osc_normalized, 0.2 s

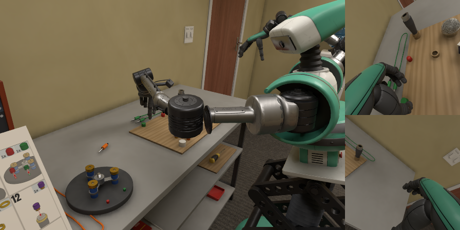R 395 -376 300, 0 0 -100, 100 0 0, 96, tips 15 -12 123, 21 106 124, 4 106 125, -13 107 122, -28 104 102. L 640 143 74, -1 0 -100, -51 86 1, 41, tips 15 -19 124, 24 -75 126, 6 -75 125, -10 -41 66, -22 -39 59. Base. Camera 21 890 496, 51 -76 -40, -82 -57 4

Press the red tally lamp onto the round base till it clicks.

[0.000, 0.000, 0.000, 0.000, 0.000, 0.000, -1.00, 0.000, 0.000, 0.000, 0.000, 0.000, 0.000, 0.000, 0.000, 0.000, 0.000, 0.000, 0.000, 0.000, 0.000, 0.000, 0.066, -0.270, -0.005, 0.006, 0.007, -0.126, 0.14, 0.000, 0.000, 0.000, 0.000, 0.000, 0.000, 0.000, 0.000, 0.000, 0.000, 0.000, 0.000, 0.000, 0.000, 0.000, 0.000, 0.000, 0.000]
